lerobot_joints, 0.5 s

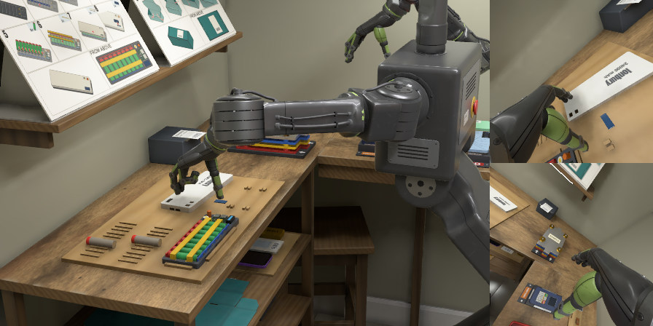R joints -40 76 92 136 98 -103 32, 267 -381 267, 0 0 -100, 100 0 0, 96, tips 15 -12 123, 21 106 124, 4 106 125, -13 107 122, -28 104 102. L joints 99 49 -111 115 51 -64 81, 504 186 56, 0 0 -100, -100 -3 0, 91, tips 15 6 125, 23 -100 126, 6 -100 125, -10 -40 66, -21 -39 60. Torso joints 347. Base. Camera -307 1585 721, 41 -84 -35, -90 -43 -3
{"right_j1.pos": -39.5, "right_j2.pos": 75.5, "right_j3.pos": 91.6, "right_j4.pos": 136.1, "right_j5.pos": 98.3, "right_j6.pos": -102.5, "right_j7.pos": 32.5, "right_grip.pos": 100, "right_thumb_x.pos": 14.9, "right_thumb_y.pos": -12.0, "right_thumb_z.pos": 123.1, "right_index_x.pos": 21.1, "right_index_y.pos": 105.6, "right_index_z.pos": 124.2, "right_middle_x.pos": 3.9, "right_middle_y.pos": 106.3, "right_middle_z.pos": 125.3, "right_ring_x.pos": -12.5, "right_ring_y.pos": 106.7, "right_ring_z.pos": 121.6, "right_little_x.pos": -28.2, "right_little_y.pos": 104.4, "right_little_z.pos": 102.2, "left_j1.pos": 98.7, "left_j2.pos": 48.6, "left_j3.pos": -111.3, "left_j4.pos": 114.8, "left_j5.pos": 50.9, "left_j6.pos": -63.9, "left_j7.pos": 81.4, "left_grip.pos": 95, "left_thumb_x.pos": 15.2, "left_thumb_y.pos": 5.8, "left_thumb_z.pos": 124.9, "left_index_x.pos": 23.5, "left_index_y.pos": -100.2, "left_index_z.pos": 125.6, "left_middle_x.pos": 6.4, "left_middle_y.pos": -100.3, "left_middle_z.pos": 125.3, "left_ring_x.pos": -9.9, "left_ring_y.pos": -40.1, "left_ring_z.pos": 65.9, "left_little_x.pos": -21.4, "left_little_y.pos": -39.1, "left_little_z.pos": 59.6, "t1.pos": 346.6, "forward.pos": 0.0, "left.pos": 0.0, "turn_left.pos": 0.0}

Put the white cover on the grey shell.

{"right_j1.pos": -39.5, "right_j2.pos": 75.7, "right_j3.pos": 91.7, "right_j4.pos": 136.0, "right_j5.pos": 98.5, "right_j6.pos": -102.7, "right_j7.pos": 32.7, "right_grip.pos": 100, "right_thumb_x.pos": 14.9, "right_thumb_y.pos": -12.0, "right_thumb_z.pos": 123.1, "right_index_x.pos": 21.1, "right_index_y.pos": 105.6, "right_index_z.pos": 124.3, "right_middle_x.pos": 3.9, "right_middle_y.pos": 106.3, "right_middle_z.pos": 125.3, "right_ring_x.pos": -12.6, "right_ring_y.pos": 106.7, "right_ring_z.pos": 121.6, "right_little_x.pos": -28.2, "right_little_y.pos": 104.3, "right_little_z.pos": 102.2, "left_j1.pos": 95.3, "left_j2.pos": 31.7, "left_j3.pos": -109.1, "left_j4.pos": 99.5, "left_j5.pos": 53.0, "left_j6.pos": -62.7, "left_j7.pos": 82.0, "left_grip.pos": 96, "left_thumb_x.pos": 15.2, "left_thumb_y.pos": 6.6, "left_thumb_z.pos": 124.7, "left_index_x.pos": 23.4, "left_index_y.pos": -100.7, "left_index_z.pos": 125.5, "left_middle_x.pos": 6.4, "left_middle_y.pos": -101.1, "left_middle_z.pos": 125.2, "left_ring_x.pos": -10.1, "left_ring_y.pos": -40.1, "left_ring_z.pos": 66.2, "left_little_x.pos": -21.1, "left_little_y.pos": -39.1, "left_little_z.pos": 60.3, "t1.pos": 345.5, "forward.pos": 0.0, "left.pos": 0.0, "turn_left.pos": 0.0}
